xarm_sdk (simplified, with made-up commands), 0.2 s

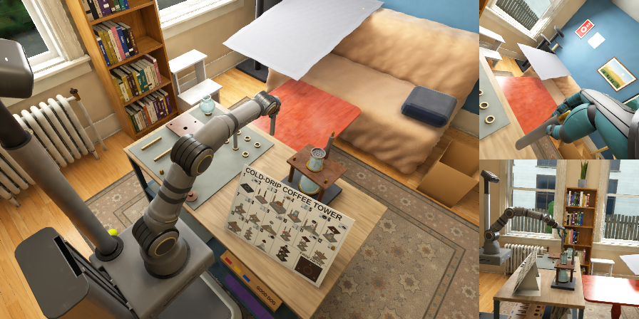R 670 82 351, 23 7 -97, 92 31 24, 13, tips 13 26 105, 17 52 105, 3 51 105. Base. Camera -29 -431 1063, 46 47 -75, 70 -71 -1
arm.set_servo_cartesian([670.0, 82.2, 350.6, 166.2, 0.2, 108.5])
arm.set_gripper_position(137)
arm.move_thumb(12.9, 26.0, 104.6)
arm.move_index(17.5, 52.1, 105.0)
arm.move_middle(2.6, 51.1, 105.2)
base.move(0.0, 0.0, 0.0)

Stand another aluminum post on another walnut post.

arm.set_servo_cartesian([671.6, 7.9, 352.7, 166.2, 0.2, 109.0])
arm.set_gripper_position(0)
arm.move_thumb(14.0, 40.4, 99.9)
arm.move_index(17.0, 43.7, 102.2)
arm.move_middle(3.3, 45.1, 102.7)
base.move(-0.1, 0.0, 0.0)
